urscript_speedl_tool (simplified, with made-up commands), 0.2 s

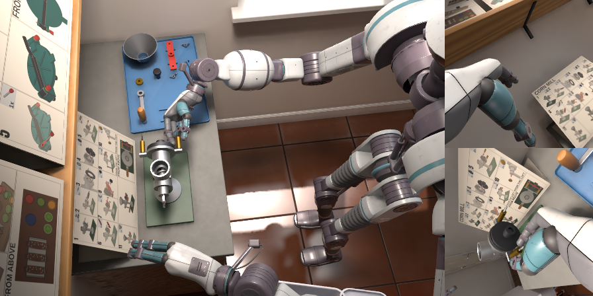R -138 1197 626, 9 -2 -100, -73 67 -8, 16, tips 22 32 153, 23 83 154, 9 55 86. L -142 1009 203, -62 77 17, 74 64 -20, 119, tips 21 14 152, 30 -130 154, 6 -130 154. Base. Camera 2225, 0 90 44, 100 0 0

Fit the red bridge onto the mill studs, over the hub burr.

right: speedl(in_tool([0.000, 0.000, 0.000, 0.00, 0.00, 0.00]), a=5)
right: rq_move(219)
right: set_thumb([0.000, 0.000, 0.000])
right: set_index([0.000, 0.000, 0.000])
right: set_middle([0.000, -0.001, 0.003])
left: speedl(in_tool([0.000, 0.000, 0.000, 0.00, 0.00, 0.00]), a=5)
left: rq_move(0)
left: set_thumb([0.000, 0.000, 0.000])
left: set_index([0.000, 0.000, 0.000])
left: set_middle([0.000, 0.000, 0.000])
set_base([0.000, 0.000, 0.00])
